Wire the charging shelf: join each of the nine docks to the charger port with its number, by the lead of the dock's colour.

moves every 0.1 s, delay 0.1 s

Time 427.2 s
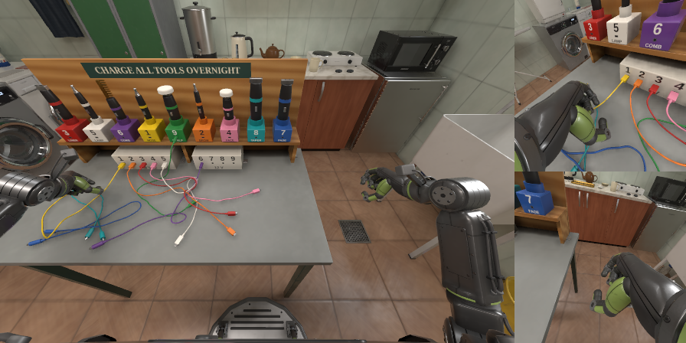C546 R582611336458589516528496596017t517525607i517569607m506544574r490540566l479539560e600615244 L356616344522591536582504442017t517475606i517431607m507457574r490460566l478461559e366577235 E500546

L494499497500504501500
hold
hold
hold
hold
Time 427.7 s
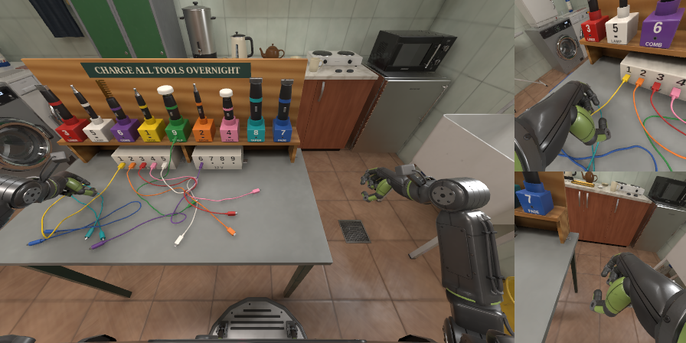C546 R582611336458589516528496596017t517525607i517569607m506544574r490540566l479539560e600615244 L354616344522591535579504439017t517475606i517431607m507457574r490460566l478461559e366576234 E500546

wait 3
B500503500
B500513500
L500500500 B499526500
B499538501
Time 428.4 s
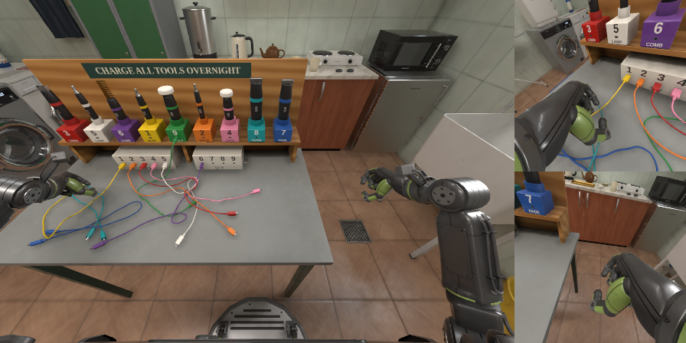C546 R581612336457589516528496596017t517525607i517569607m506544574r490540566l479539560e596615244 L353615344521591535579505439017t517475606i517431607m507457574r490460566l478461559e362576234 E500546

B499547501
L497501499500500499500 B499552501
B499553501
B499552502
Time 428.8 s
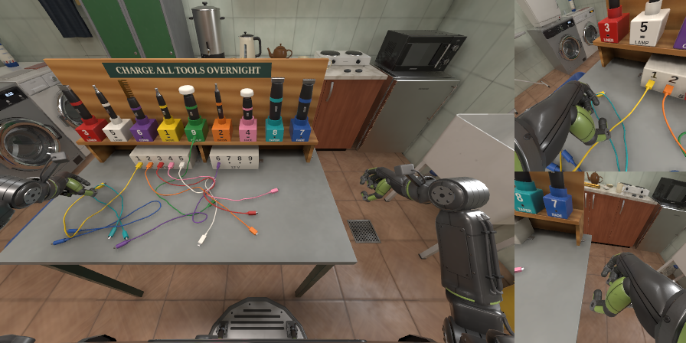C546 R582611336458589516528496596017t517525607i517569607m506544574r490540566l479539560e597615244 L354617344522591535580504440017t517475606i517431607m507457574r490460566l478461559e363576234 E500546

B499546501
B499537501
B499525501
B500512500
